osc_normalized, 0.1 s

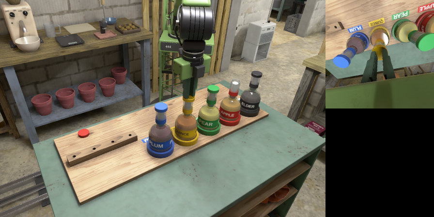R 1026 111 193, 0 0 -100, -66 75 0, 15. Base. Camera 1735 123 638, -81 -11 -58, -15 99 2

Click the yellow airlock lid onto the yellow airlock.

[0.001, -0.006, 0.057, 0.000, -0.004, 0.000, -0.05, 0.000, 0.000, 0.000]
